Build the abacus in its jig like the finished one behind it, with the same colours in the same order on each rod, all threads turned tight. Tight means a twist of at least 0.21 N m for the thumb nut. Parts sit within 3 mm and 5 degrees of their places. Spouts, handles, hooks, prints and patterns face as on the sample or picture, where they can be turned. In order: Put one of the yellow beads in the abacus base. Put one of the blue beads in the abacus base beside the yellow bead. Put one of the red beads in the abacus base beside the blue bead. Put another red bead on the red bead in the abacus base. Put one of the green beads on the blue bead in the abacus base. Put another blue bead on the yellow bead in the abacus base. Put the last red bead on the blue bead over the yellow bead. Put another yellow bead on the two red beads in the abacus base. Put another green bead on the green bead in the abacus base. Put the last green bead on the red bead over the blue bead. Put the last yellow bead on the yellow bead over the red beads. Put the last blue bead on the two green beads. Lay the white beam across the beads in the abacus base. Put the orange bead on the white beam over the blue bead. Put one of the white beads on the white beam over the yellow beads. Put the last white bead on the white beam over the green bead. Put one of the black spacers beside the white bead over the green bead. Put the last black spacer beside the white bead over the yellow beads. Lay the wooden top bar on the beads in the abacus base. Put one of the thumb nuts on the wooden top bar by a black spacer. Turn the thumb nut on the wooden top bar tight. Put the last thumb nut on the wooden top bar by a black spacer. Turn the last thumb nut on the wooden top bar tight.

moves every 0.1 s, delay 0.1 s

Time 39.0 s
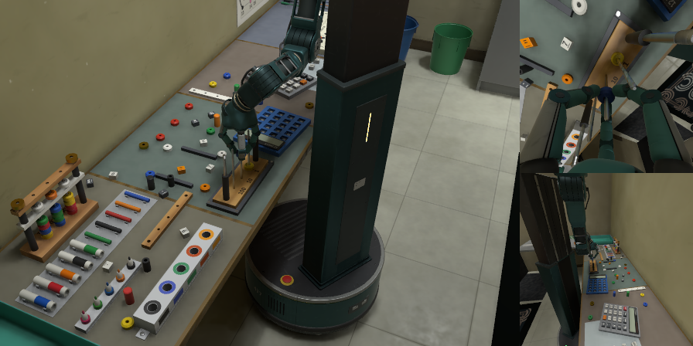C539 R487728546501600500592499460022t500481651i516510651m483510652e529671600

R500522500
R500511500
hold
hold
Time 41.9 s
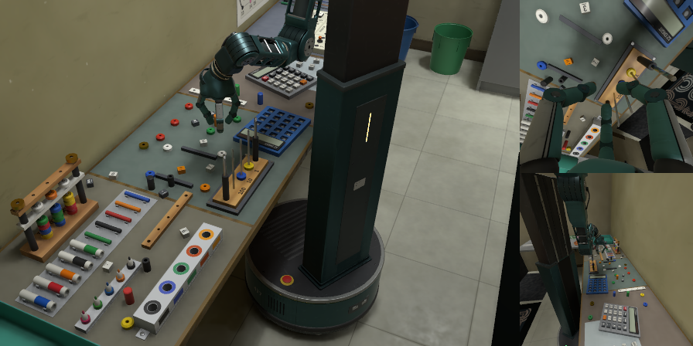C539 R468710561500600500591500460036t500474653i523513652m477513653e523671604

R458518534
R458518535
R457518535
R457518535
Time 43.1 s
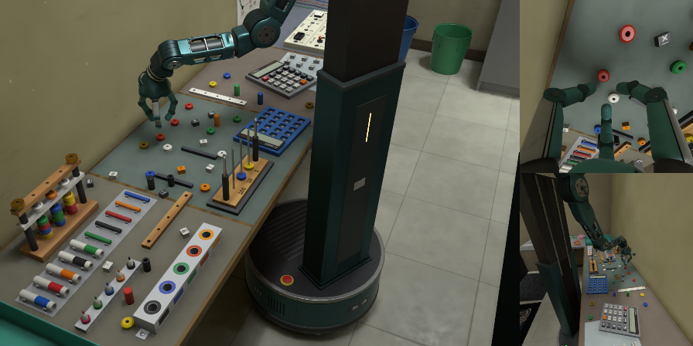C539 R422735599500600500592500460036t500473653i523513652m477513653e499664612

R499502500
hold
R500500500500500500500
R500500500
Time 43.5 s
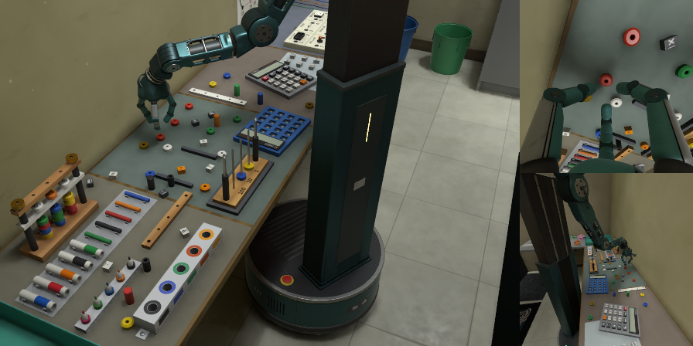C539 R421735599500600500591500460036t500473653i523513652m477513653e499664612

hold
hold
R500510501
R500520501
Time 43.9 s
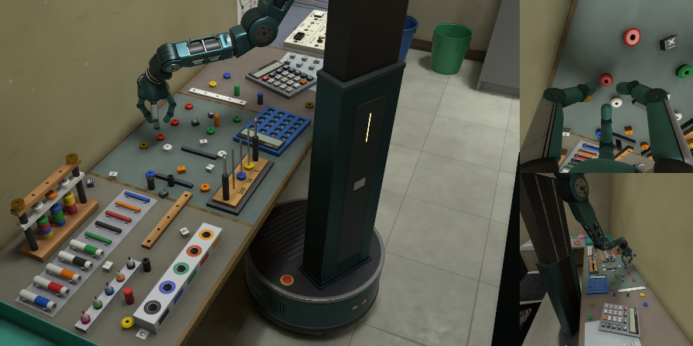C539 R421736599500600500591500460036t500473653i523513652m477513653e498663612

R500525502
R499524501
R499521501500500500500
R500518500
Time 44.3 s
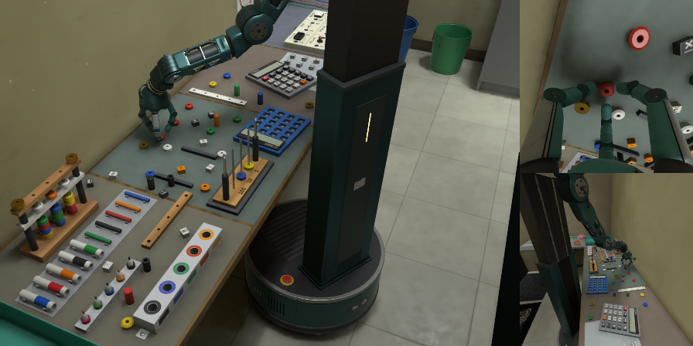C539 R421746600500600500591500460036t500473653i523513652m477513653e494660611

R500510500
R501504500
hold
hold
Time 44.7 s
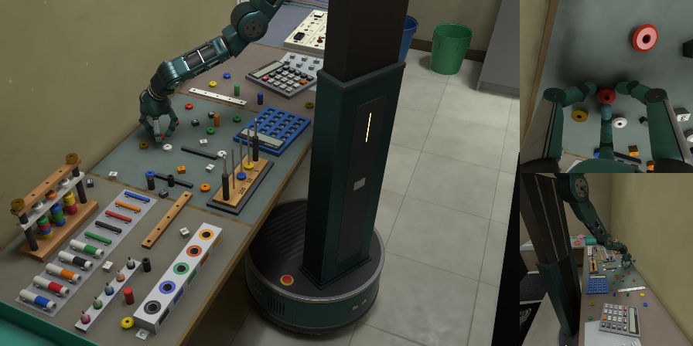C539 R421749600500600500591500460036t500473653i523513652m477513653e492659610

Rt500505500i496498500m504497500
hold
Rt500505500i496497500m505497500
R500500500t500505500i496497500m505497500
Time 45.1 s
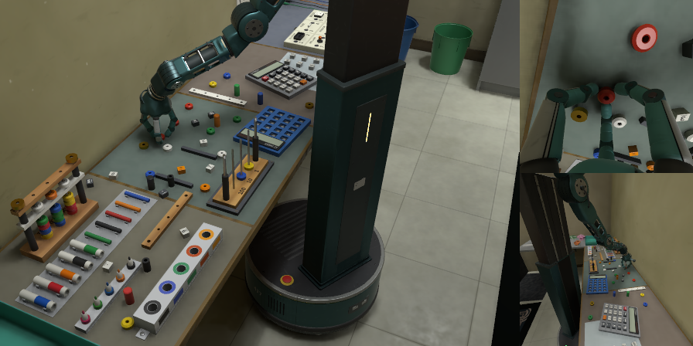C539 R421749600500600500591500460028t500478653i519511652m481511653e492659610

Rt500503499i497498499m504498499
Rt500508496i490494495m510494495
Rt500512494i484491491m516491491
Rt500513494i484491491m516491491
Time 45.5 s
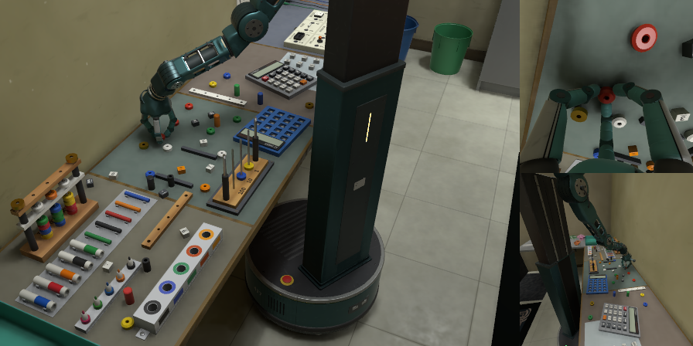C539 R421749600500600500591500460022t500481652i517510652m483510652e492659610

Ri484491491m516491491
hold
hold
R500487500
R501473499
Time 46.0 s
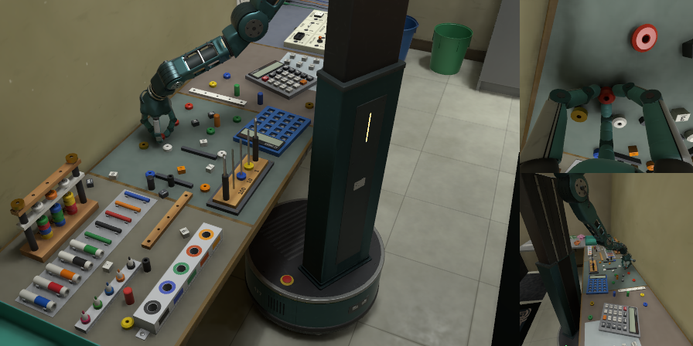C539 R421749600500600500591500460022t500481652i517510651m483510652e493660610

R507461493
R515456485
R524459475
R531467467
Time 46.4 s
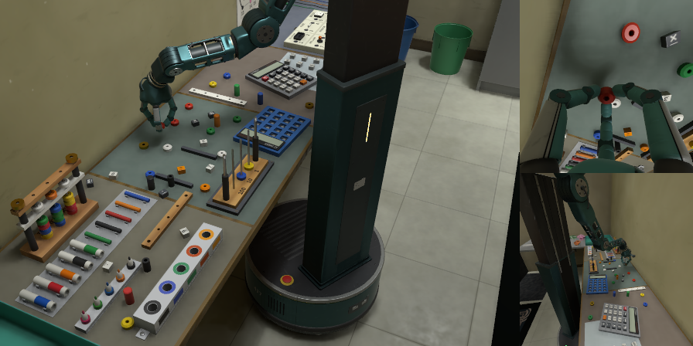C539 R425733596499600500591501460022t500481652i517510651m483510652e504666611

R535474462499500499500
R537477461
R537479460499500500500
R538481460499500500500
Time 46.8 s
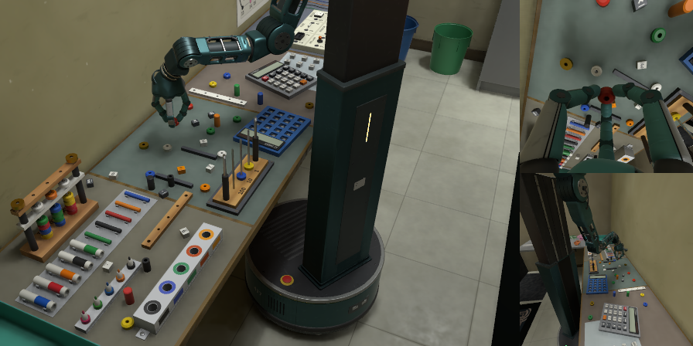C539 R439722581500600499592500460022t500481652i517510651m483510652e513669608

R538483459
R538483460498500500500
R537483459
R537483460
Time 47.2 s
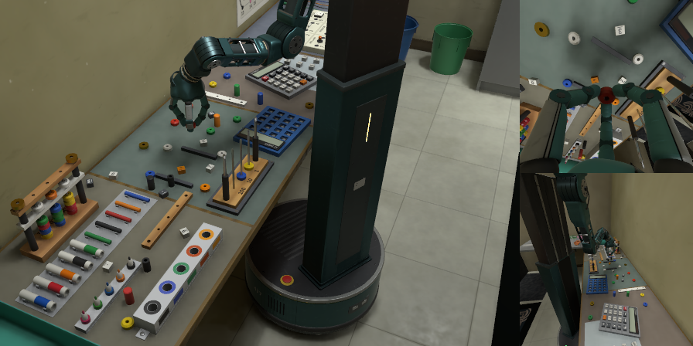C539 R455714564498600497592501460022t500481652i517510651m483510652e519670603

R537483459499500499500
R538484460498500500500
R538485460
R537488460
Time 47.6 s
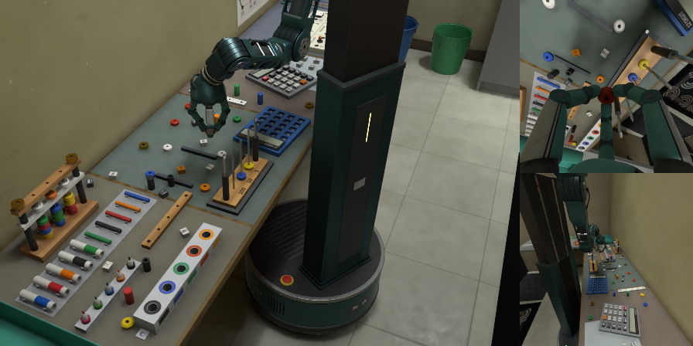C539 R471708548498600496591500460022t500481652i517510651m483510652e522668596

R530498467
R522507476
R512508488
hold
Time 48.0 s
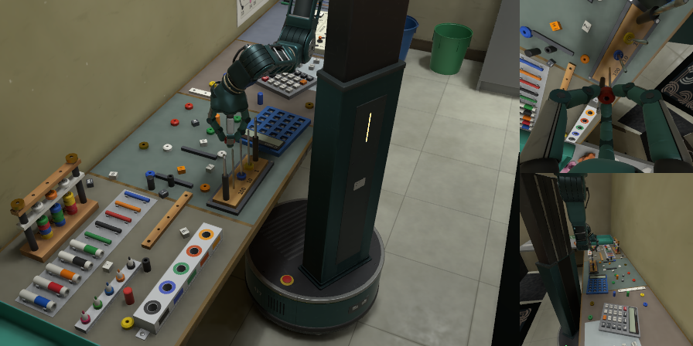C539 R482707535498600496591500460022t500481652i517510651m483510652e525666590

hold
hold
hold
hold
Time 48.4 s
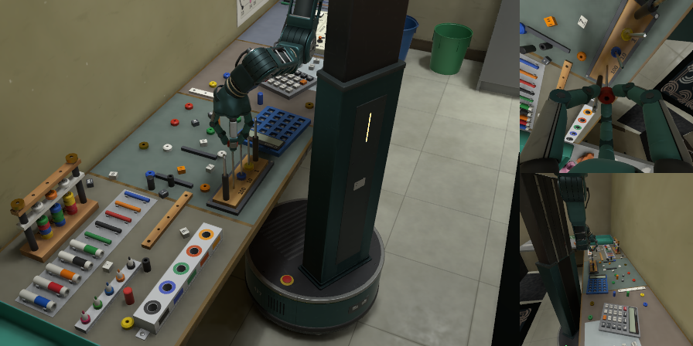C539 R483708535498600495591500460022t500481652i517510651m483510652e525666590

R499505500
R499511501
R499514501
R500516501
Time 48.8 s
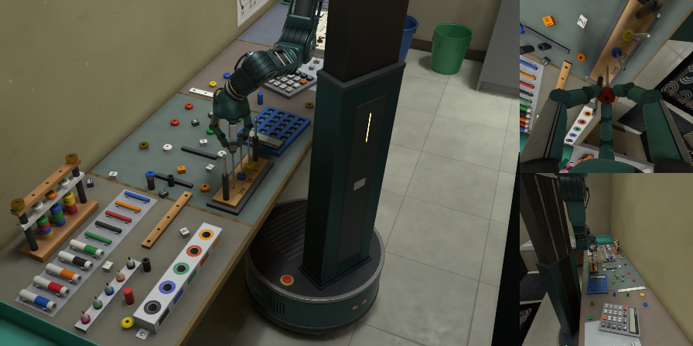C539 R482711535498600495591500460022t500481652i517510651m483510652e525666590

R500524500
R500534500
R500541501
R500542501499500500500
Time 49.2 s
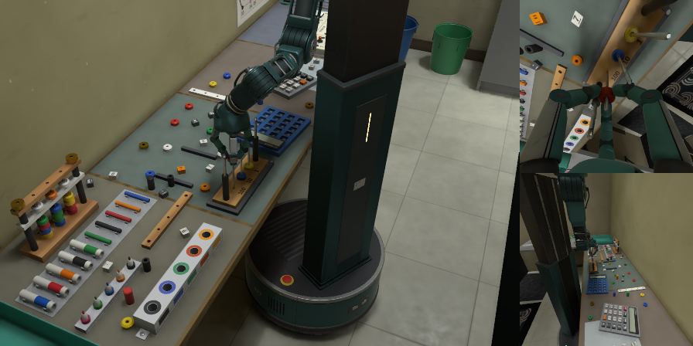C539 R482724535498600496591500460022t500481652i517510651m483510652e525667591

R500535501
R500525500
R500512500
R500504500
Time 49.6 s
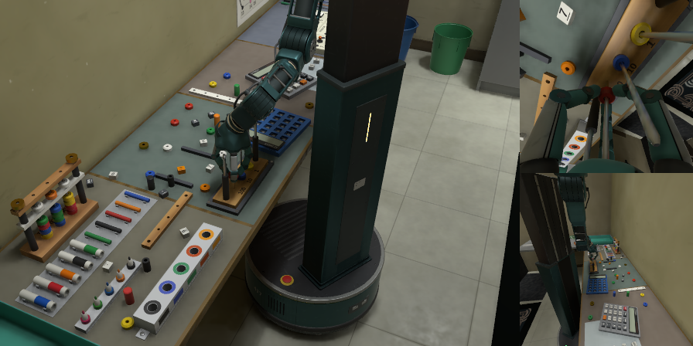C539 R482735535498600495591499460022t500481652i517510651m483510652e525667591

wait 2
Rt500506497i492495496m508495496
Rt500499500i499500500m501500500
Ri501500500m499500500
Rt500499500i501501500m499501500
Rt500498500i502501500m498501500
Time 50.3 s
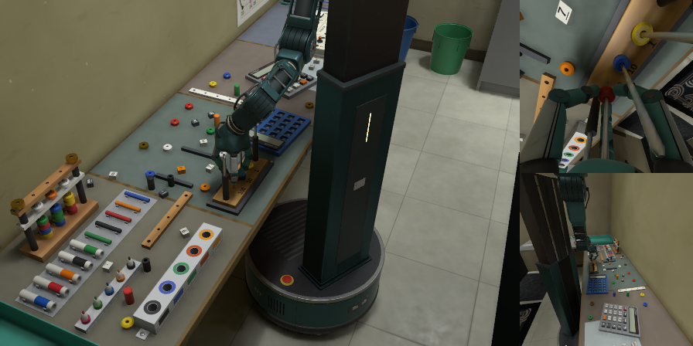C539 R482735535498600495591499460026t500479652i518511652m482511652e525667591

Rt500497500i502501500m498501500
Rt500496500i503502500m497502500
hold
Rt500497500m497502500
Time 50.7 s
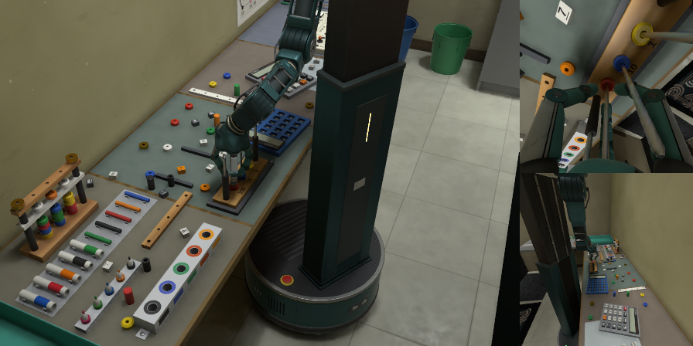C539 R482735535498600495591499460033t500475652i521512652m479512652e525667591

Ri502501500
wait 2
R500493500
R500480500
R500464500
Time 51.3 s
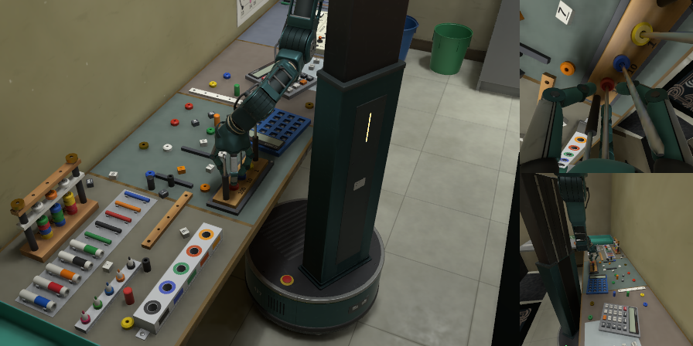C539 R482733535498600495592499460036t500474652i523513652m477513652e525667591

R500451501
R499445503
R497445506501500500500
R490459517
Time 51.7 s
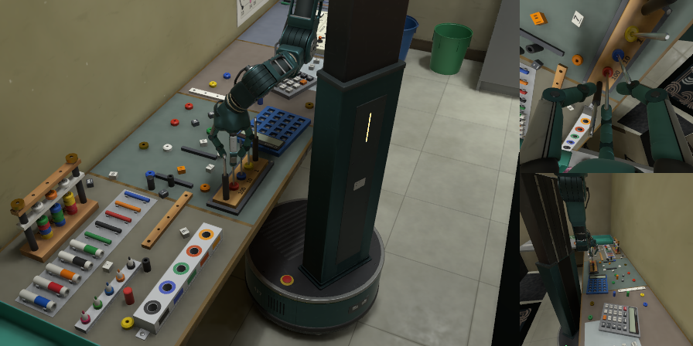C539 R482713536498600494592499460036t500474652i523513652m477513652e525667591

R479481534
R472501547
R470510550
R470513550501500500500
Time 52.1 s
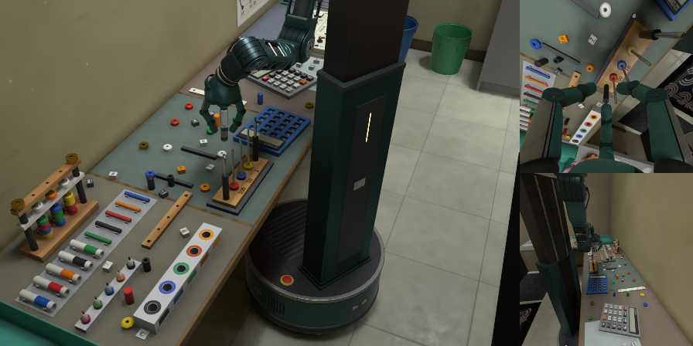C539 R473707550498600495592500460036t500474652i523513652m477513652e524670601

R471514549
R471515548502500500500
R471515548
R470516549502500500500
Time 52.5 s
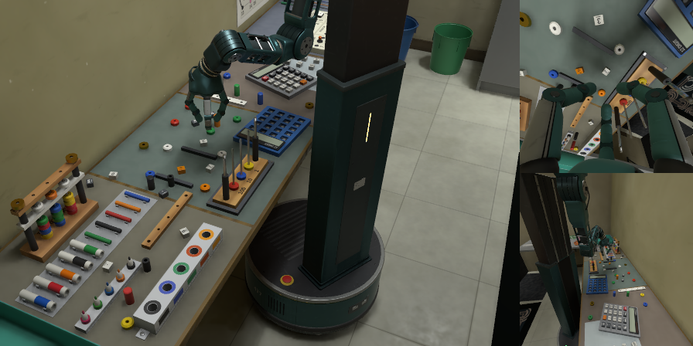C539 R461713570499600497592499460036t500474652i523513652m477513652e523672610

R470515549502500500500
R471515548
R471515548501500500500
R471516548
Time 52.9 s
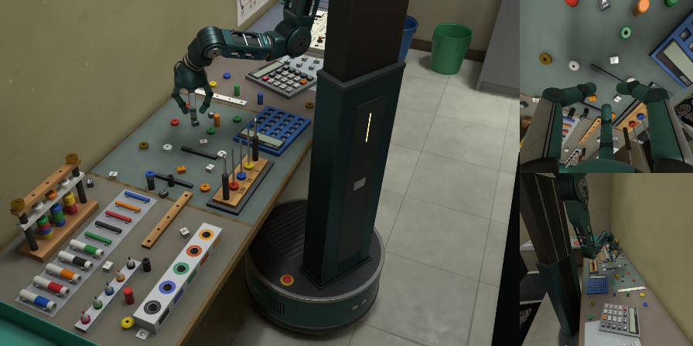C539 R449719590500600498592499460036t500474652i523513652m477513652e521673616

R471516548502500500500
R471518548
R472521547
R475523541
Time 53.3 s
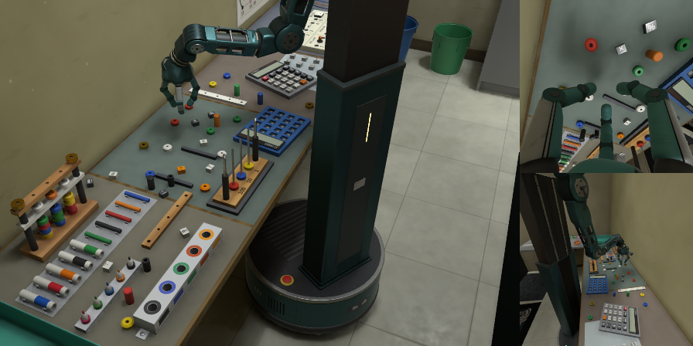C539 R436726610501600500592499460036t500474652i523513652m477513652e515671620

R482525530
R490520517
R496510507
hold
